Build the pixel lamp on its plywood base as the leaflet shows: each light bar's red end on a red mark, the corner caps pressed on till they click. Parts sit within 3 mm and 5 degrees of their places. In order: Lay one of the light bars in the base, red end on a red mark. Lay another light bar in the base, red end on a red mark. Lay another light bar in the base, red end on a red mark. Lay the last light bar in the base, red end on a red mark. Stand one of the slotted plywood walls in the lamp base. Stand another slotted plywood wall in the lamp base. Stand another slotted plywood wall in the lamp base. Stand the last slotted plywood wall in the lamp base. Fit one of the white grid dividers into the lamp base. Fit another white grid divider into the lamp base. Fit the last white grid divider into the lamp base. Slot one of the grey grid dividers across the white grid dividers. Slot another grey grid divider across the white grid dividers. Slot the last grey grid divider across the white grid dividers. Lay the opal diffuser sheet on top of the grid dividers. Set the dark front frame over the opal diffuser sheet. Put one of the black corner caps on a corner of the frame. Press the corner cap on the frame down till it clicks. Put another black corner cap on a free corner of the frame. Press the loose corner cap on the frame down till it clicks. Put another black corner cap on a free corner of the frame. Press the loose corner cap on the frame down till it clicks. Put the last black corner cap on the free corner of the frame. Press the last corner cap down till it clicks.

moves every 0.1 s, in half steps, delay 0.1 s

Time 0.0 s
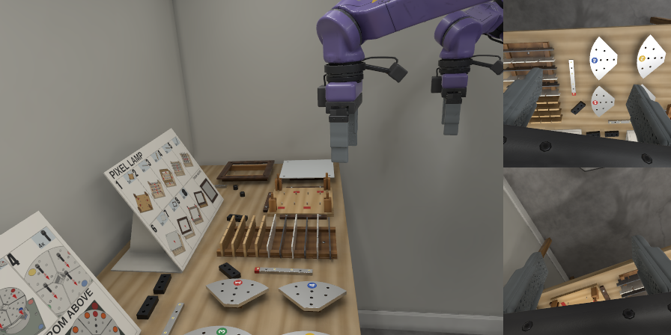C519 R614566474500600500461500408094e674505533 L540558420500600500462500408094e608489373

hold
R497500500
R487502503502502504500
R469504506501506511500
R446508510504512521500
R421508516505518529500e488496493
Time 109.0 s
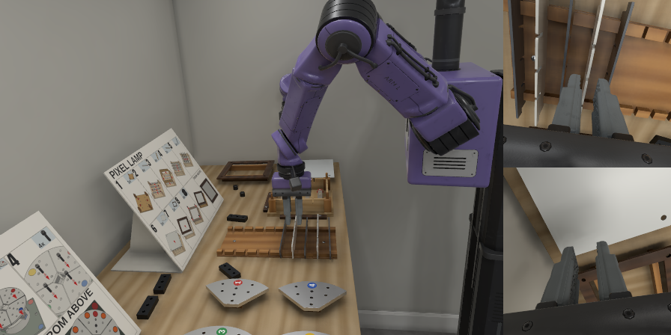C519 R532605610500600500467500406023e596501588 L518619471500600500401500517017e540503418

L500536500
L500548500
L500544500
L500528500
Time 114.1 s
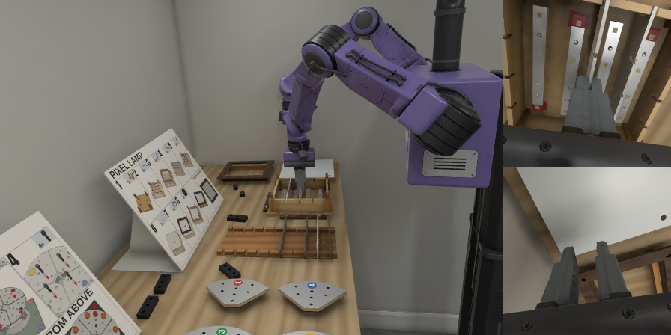C519 R532605610500600500467500406023e597501587 L530623533500600500401500517002e541514470

L500512500
hold
hold
hold
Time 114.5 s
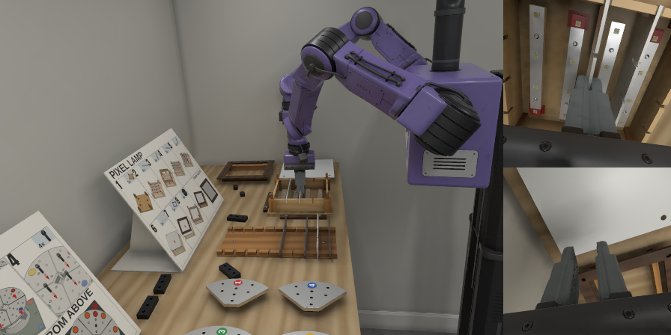C519 R532605610500600500467500406023e597501587 L530625533500600500401500517002e541515471

L500500500500500500510
hold
hold
hold
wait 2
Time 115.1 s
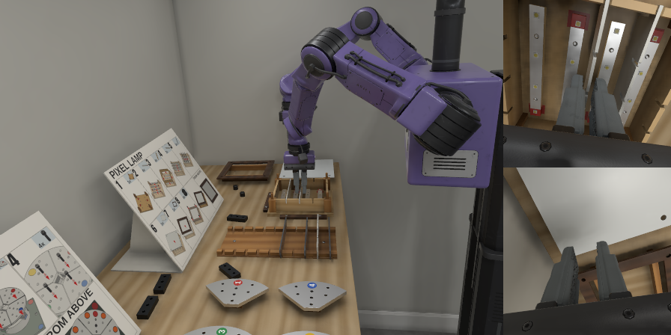C519 R532605610500600500467500406023e597501587 L530625534500600500401500517012e541516471

L501478498
L501456496
L500426477
L502414453500500500505e507440434
L503430413e505434411
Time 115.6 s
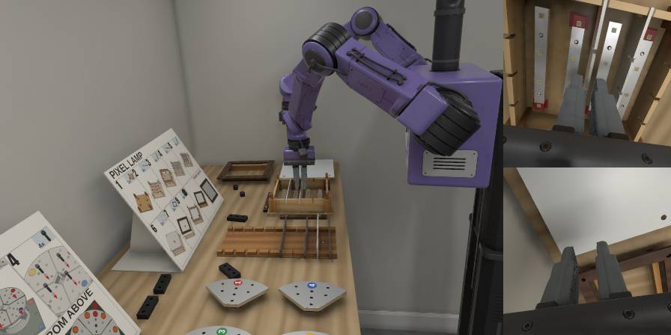C519 R532605610500600500467500406023e597501587 L530620533500600500401500517012e542512468

L506458381e502440399
L506486359
L507496351
L507500349
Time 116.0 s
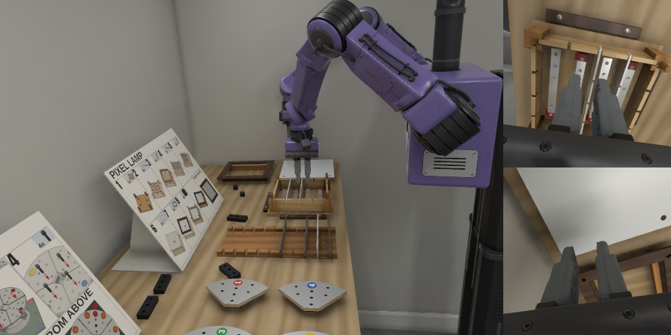C519 R532605610500600500467500406023e597501588 L530611516499600501401499517017e543502453

L507500349
L508502347e521476381
L508504350e526482382
L509516358e523492395
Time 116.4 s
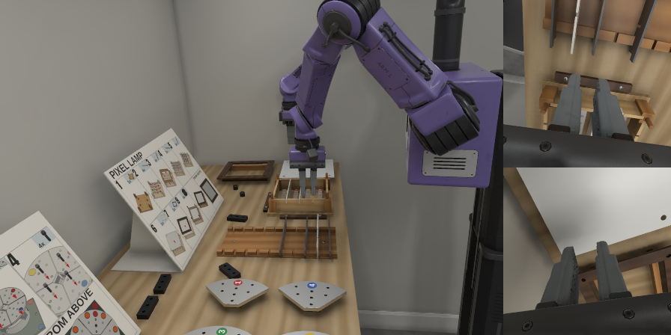C519 R532605610500600500467500406023e596501588 L531610495500600501401499517017e546495434

L508530375e518498420
L506546413e502506463
L503552448
L502540478
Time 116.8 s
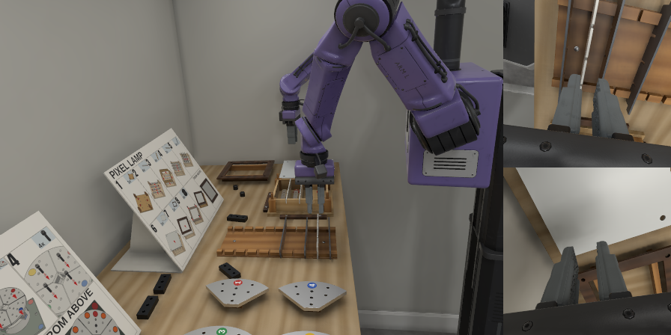C519 R532605610500600500467500406023e596501588 L533614471500600501401500517017e549495419

L501522493
hold
hold
hold
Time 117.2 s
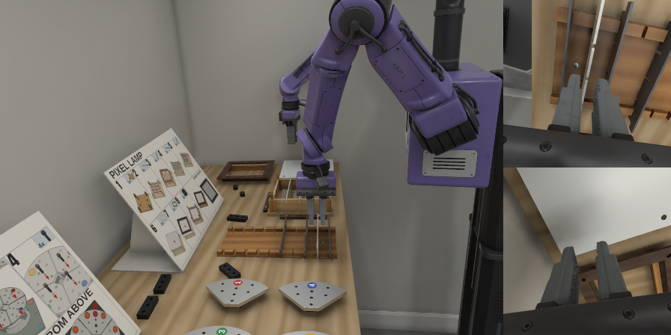C519 R532605610500600500467500406023e597501588 L533619468500600500401500517017e547496422

L500518500
L500536500
L500548500
L500544500
